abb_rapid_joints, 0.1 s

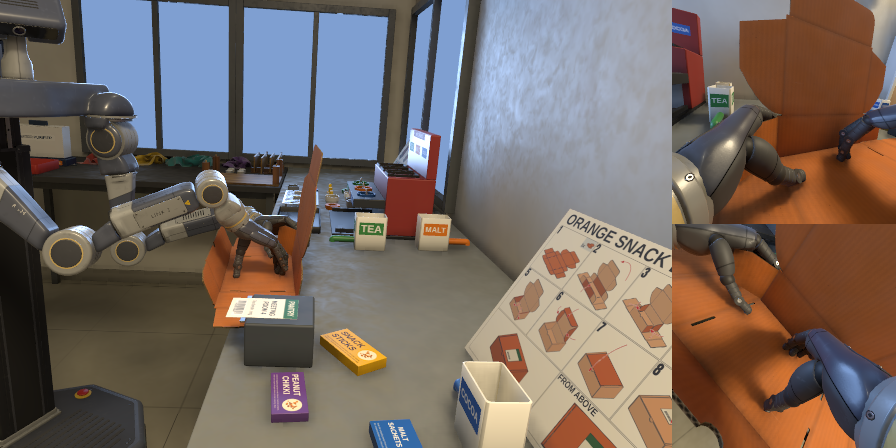R joints -27 55 -10 57 20 -76 -12, 562 162 796, -4 4 -100, 64 76 1, 84, tips 14 -4 125, 21 98 126, 4 92 124, -12 99 122, -28 99 105. L joints 19 10 18 95 64 -53 -19, 560 311 814, 64 -56 -53, -77 -43 -47, 78, tips 20 -2 125, 20 -93 126, 4 -95 125, -12 -95 122, -28 -96 106. Torso joints 440. Base. Camera 1125 -782 1204, -35 90 -25, 92 38 6
T_ROB_R: MoveAbsJ [-27.0,55.2,-10.4,57.1,20.2,-75.7,-11.7], vmax, fine, tool0;
T_ROB_R: g_MoveTo 83.8;
T_ROB_R: Set_thumb [14.5,-3.8,125.0];
T_ROB_R: Set_index [21.1,97.5,125.8];
T_ROB_R: Set_middle [4.1,92.5,123.8];
T_ROB_R: Set_ring [-12.3,98.6,121.6];
T_ROB_R: Set_little [-28.0,99.0,105.2];
T_ROB_L: MoveAbsJ [18.8,10.2,17.7,95.4,64.1,-52.8,-18.5], vmax, fine, tool0;
T_ROB_L: g_MoveTo 77.6;
T_ROB_L: Set_thumb [19.6,-1.7,124.7];
T_ROB_L: Set_index [19.6,-93.5,125.7];
T_ROB_L: Set_middle [4.0,-95.1,125.2];
T_ROB_L: Set_ring [-12.4,-95.1,121.6];
T_ROB_L: Set_little [-28.2,-96.4,106.5];
Set_torso [440.1];
Set_base [0.0,0.0,0.0];

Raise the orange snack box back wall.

T_ROB_R: MoveAbsJ [-27.1,55.5,-10.4,55.3,20.3,-75.9,-11.8], vmax, fine, tool0;
T_ROB_R: g_MoveTo 86.4;
T_ROB_R: Set_thumb [15.1,-3.1,125.0];
T_ROB_R: Set_index [21.0,97.5,125.8];
T_ROB_R: Set_middle [4.0,98.4,125.0];
T_ROB_R: Set_ring [-12.6,98.0,121.6];
T_ROB_R: Set_little [-28.1,99.2,105.5];
T_ROB_L: MoveAbsJ [18.2,9.5,17.5,95.1,65.2,-51.1,-20.0], vmax, fine, tool0;
T_ROB_L: g_MoveTo 83.6;
T_ROB_L: Set_thumb [11.6,3.7,124.1];
T_ROB_L: Set_index [22.6,-95.4,124.8];
T_ROB_L: Set_middle [3.9,-95.7,125.1];
T_ROB_L: Set_ring [-12.5,-94.9,121.6];
T_ROB_L: Set_little [-28.2,-97.0,106.0];
Set_base [0.1,-0.1,0.0];
